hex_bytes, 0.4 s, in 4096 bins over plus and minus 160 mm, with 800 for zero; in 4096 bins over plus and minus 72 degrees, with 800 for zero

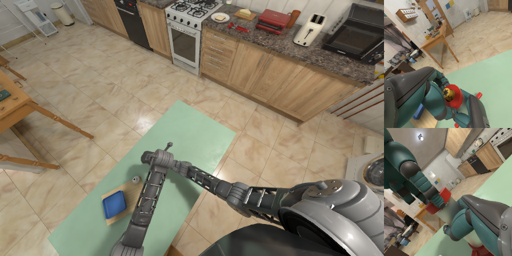R -258 820 157, -92 20 -33, -34 0 94, 0, tips 15 41 121, 21 58 121, 4 49 123, -12 57 119. L -222 747 167, 0 100 -1, 96 0 -27, 50, tips 14 -16 124, 24 -83 125, 6 -79 125, -10 -43 56. Base. Camera 1740, 0 90 44, 100 0 0

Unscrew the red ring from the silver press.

800800800800800800FFF8008008008008008008008008008008008007FE80080C7FE7FB8269C17B89EB89B8107048247FA70284C800800800800800800
